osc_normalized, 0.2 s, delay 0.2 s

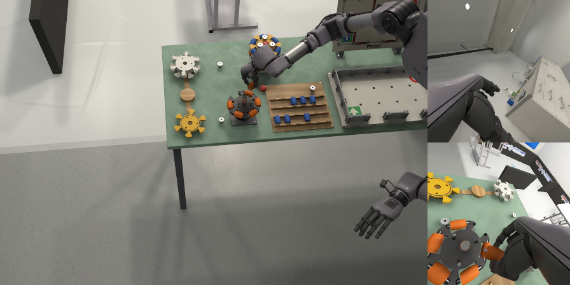R 351 -568 956, -9 29 -95, 11 -95 -30, 12, tips 14 27 124, 22 63 125, 5 45 63, -12 42 56, -28 39 52. L 484 216 1096, 72 25 -65, -69 13 -71, 96, tips 15 12 123, 26 -105 124, 5 -106 125, -16 -106 122, -40 -102 103. Base. Camera 1224 350 2556, -30 -41 -86, -82 57 1

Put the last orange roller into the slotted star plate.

[0.128, -0.086, -0.080, 0.059, 0.002, -0.159, 1.00, 0.000, 0.000, 0.000, 0.000, 0.000, 0.000, 0.000, 0.000, 0.000, 0.000, 0.000, 0.000, 0.000, 0.000, 0.000, 0.000, 0.000, 0.000, 0.000, 0.000, 0.000, -1.00, 0.000, 0.000, 0.000, 0.000, 0.000, 0.000, 0.000, 0.000, 0.000, 0.000, 0.000, 0.000, 0.000, 0.000, 0.000, 0.000, 0.000, 0.000]
